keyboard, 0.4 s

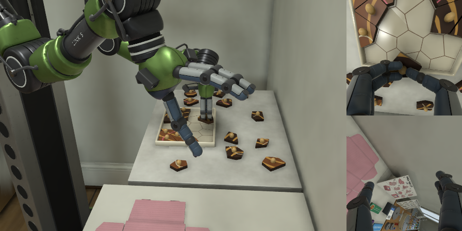R 53 270 483, 69 53 -49, 44 -85 -30, 126, tips 0 -75 146, 12 74 147, -12 74 147. L 95 631 1165, 0 100 -3, 11 3 99, 5, tips 0 11 128, 12 -12 130, -12 -10 130. Base. Camera 687, -2 47 88, 100 4 0

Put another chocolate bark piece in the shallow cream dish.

L> a90 f2 w11 q18 x5
